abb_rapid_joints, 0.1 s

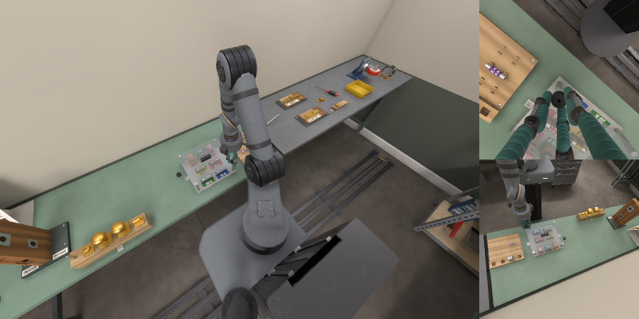R joints 36 -29 33 139 -4 9 -89, 438 -123 94, 0 0 -100, -99 13 0, 26. Torso joints 826. Base. Camera -1 129 840, 47 -32 -82, -56 -83 0
MoveAbsJ [35.9,-29.0,33.4,139.1,-4.3,8.7,-89.5], vmax, fine, tool0;
g_MoveTo 26.2;
Set_torso [825.9];
Set_base [0.0,0.0,0.0];

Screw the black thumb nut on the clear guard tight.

MoveAbsJ [33.6,-25.3,33.3,139.8,-3.8,8.2,-70.2], vmax, fine, tool0;
g_MoveTo 23.3;
